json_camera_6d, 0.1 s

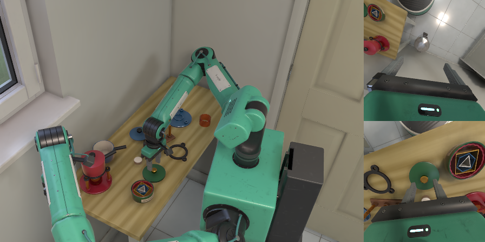R -119 183 1780, -5 75 66, -58 52 -63, 46. L -347 207 1232, -4 74 67, -26 64 -73, 110. Base. Camera 2193, 4 -74 -67
{"right": {"position": [-0.119, 0.183, 1.780], "rotation": [0.814, 0.413, -0.408, -0.578, 0.522, -0.627], "gripper": 0.046}, "left": {"position": [-0.347, 0.207, 1.232], "rotation": [0.966, 0.202, -0.163, -0.256, 0.637, -0.727], "gripper": 0.110}, "base": [0.000, 0.000, 0.000]}

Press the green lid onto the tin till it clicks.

{"right": {"position": [-0.119, 0.187, 1.784], "rotation": [0.814, 0.413, -0.408, -0.579, 0.522, -0.627], "gripper": 0.046}, "left": {"position": [-0.347, 0.207, 1.232], "rotation": [0.966, 0.202, -0.163, -0.256, 0.637, -0.727], "gripper": 0.110}, "base": [0.000, 0.000, 0.000]}
